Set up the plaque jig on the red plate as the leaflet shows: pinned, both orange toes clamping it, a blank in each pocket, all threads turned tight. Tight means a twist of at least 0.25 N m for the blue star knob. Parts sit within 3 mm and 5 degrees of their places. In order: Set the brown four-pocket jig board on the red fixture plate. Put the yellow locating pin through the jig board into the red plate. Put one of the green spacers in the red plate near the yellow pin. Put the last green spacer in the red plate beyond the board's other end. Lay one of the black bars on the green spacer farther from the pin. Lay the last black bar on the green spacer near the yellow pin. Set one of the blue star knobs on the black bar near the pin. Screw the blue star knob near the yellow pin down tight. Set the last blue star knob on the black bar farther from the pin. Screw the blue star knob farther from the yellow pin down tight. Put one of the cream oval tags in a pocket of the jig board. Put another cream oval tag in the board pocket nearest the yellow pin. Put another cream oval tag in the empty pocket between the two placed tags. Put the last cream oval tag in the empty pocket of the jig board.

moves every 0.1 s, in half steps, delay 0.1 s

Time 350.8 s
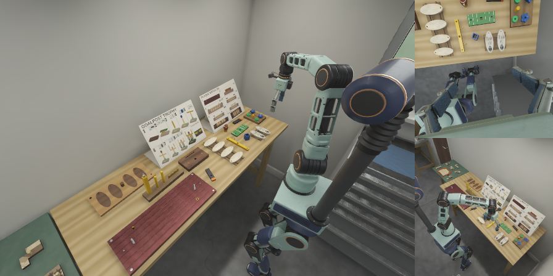C540 R600657504500600500557500582138e609574417

hold
R500502500
Re500490502
Re501478504
Re501472506
Re501470506
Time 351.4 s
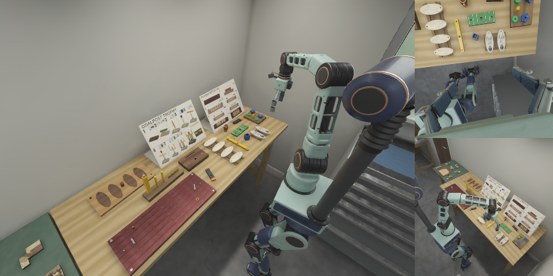C540 R600657504500600500557500582138e609572417

Re499468506
Re499472506
R500498500e501478504
Re502488502
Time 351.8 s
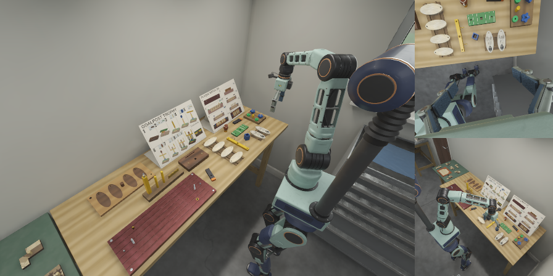C540 R600657504500600499557501582138e609565419

hold
hold
hold
hold
R500500500 B502501499
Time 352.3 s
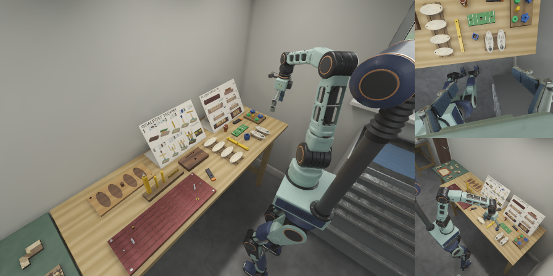C540 R600657504500600500557500582138e609564419

B507505497
B516511495
B525518492
B533524489
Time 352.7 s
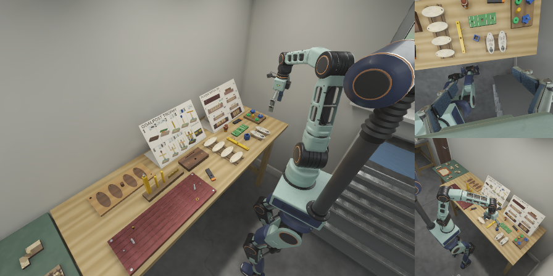C540 R596657504499600500558501582138e606564419

B539528486
B544531484
B548533483
B549534483
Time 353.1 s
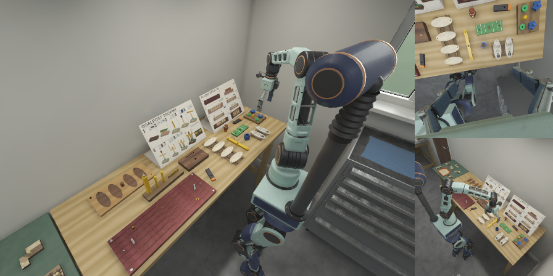C540 R579657505499600500561501579138e587564419

B549533483
B546532484
B542530485
B537526487
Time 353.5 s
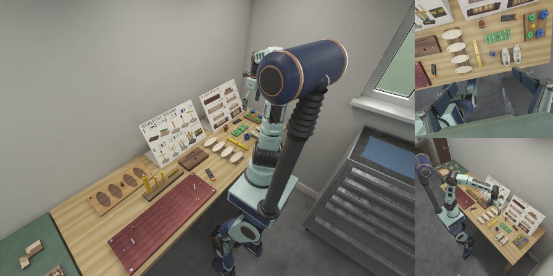C540 R559657506500600500565500576138e562564421

B531521490
B523516492
B514510495
hold
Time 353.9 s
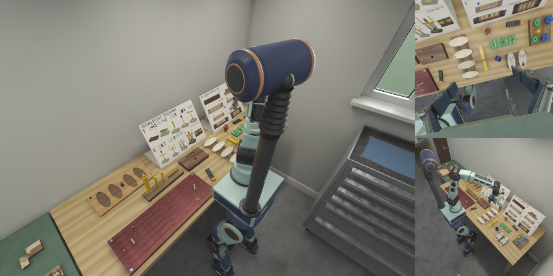C540 R547657508500600500567500574138e546564422

hold
hold
hold
hold
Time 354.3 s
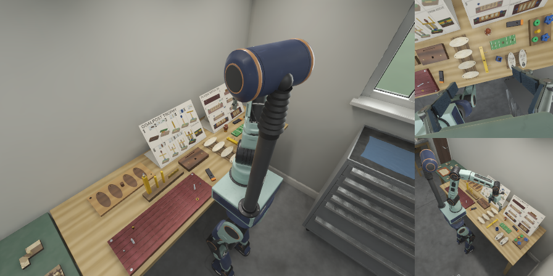C540 R548657508500600500567500574138e545564422

hold
hold
R481500489500500500460
R459500478500500500460
R430500464500500500460
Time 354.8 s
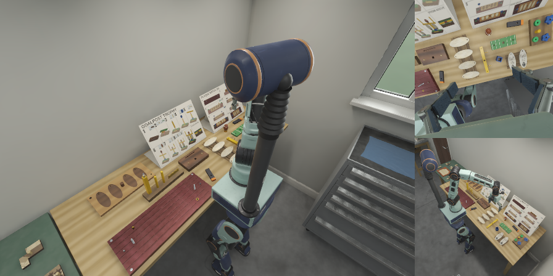C540 R546657507499600500567501574138e544563422

R407500453500500500460
R394500447500500500460
R391500443500498500460
R389500443500498500460
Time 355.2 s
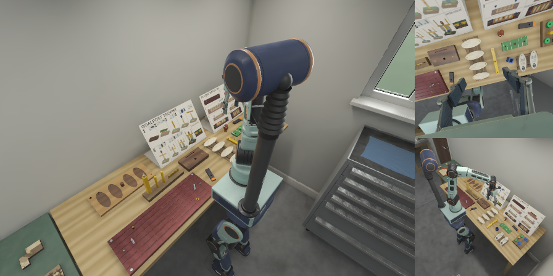C540 R527657498500600500567500574093e540561413

R389500443500500502461
R389500443498500502500
R388500445
R388500445
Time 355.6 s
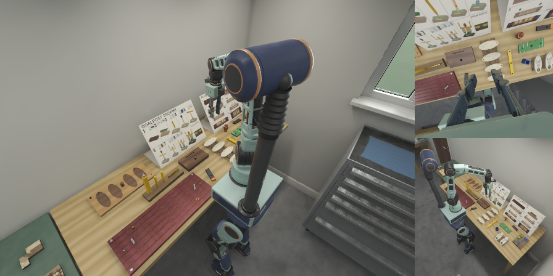C540 R503657484500600500567500574040e537560407

R391500443
R389500443
R388500445
R386500444500498502500
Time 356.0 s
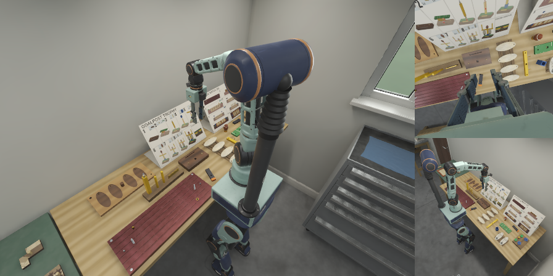C540 R478657472501600500567500574040e534561408

R388500445
R389500443
R386500444e459516549
R388500445e451522550
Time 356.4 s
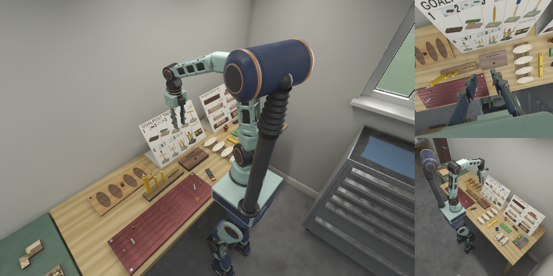C540 R454657459501600500566500575040e527563415

R388500445e442526543
R387500442e431532535
R387504442e421538530
R389512443e416542523
